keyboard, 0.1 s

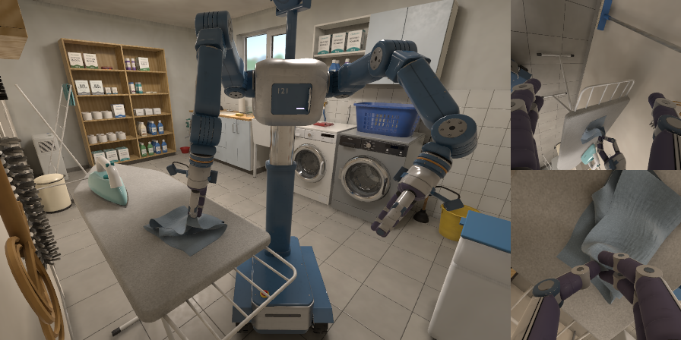R -168 334 565, -20 98 -1, -5 0 100, 0, tips 0 -3 143, 12 11 147, -12 11 147. L 267 285 422, -58 79 -20, -44 -50 -75, 126, tips 0 75 145, 12 -74 147, -12 -74 147. Camera 1296, 0 34 94, 100 0 0

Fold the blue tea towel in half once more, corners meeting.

R> r4 w13 i1 e1
